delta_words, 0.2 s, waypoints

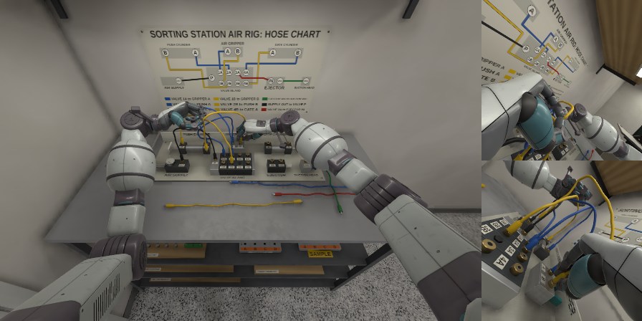R 9 584 747, -45 81 37, -87 -49 3, 0, tips 19 52 152, 33 75 157, 11 63 153. L -139 406 619, 92 20 -33, -37 21 -91, 0, tips 24 -47 134, 28 -65 136, 9 -56 78. Base. Head 0 45. Camera 666, 0 70 71, 100 0 0

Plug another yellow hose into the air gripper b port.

R left 2 down 19 away 1 tipnear 1 tipright 1t506531486i496473490m497487493 L left 1 down 1 away 3 tipaway 0t504476485i505522484m500500500 B500500500
